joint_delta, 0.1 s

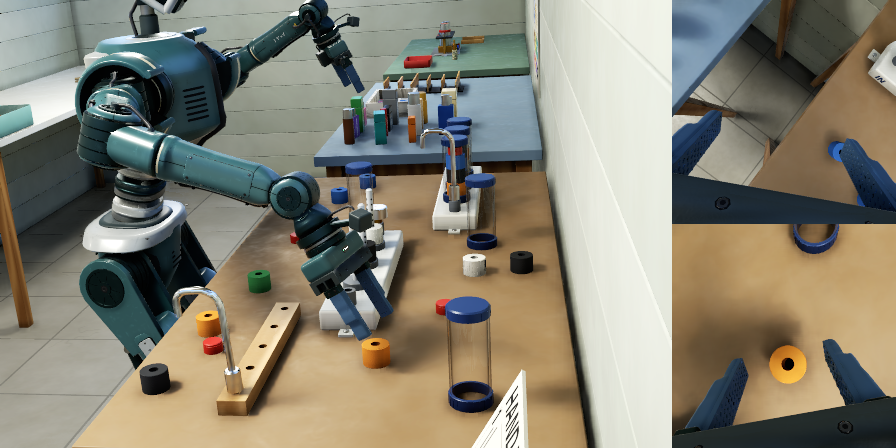R joints 95 73 -113 71 -90 43 16, 548 -586 69, 50 -13 -86, -26 -97 -1, 70. L joints 139 105 -112 121 -104 100 39, 345 504 234, 37 18 -91, 44 -90 0, 110. Torso joints 417. Base. Camera 753 -1750 588, -20 93 -30, 98 18 -8

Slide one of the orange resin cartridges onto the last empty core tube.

R486495499493504486499490 L500499500500500500501500
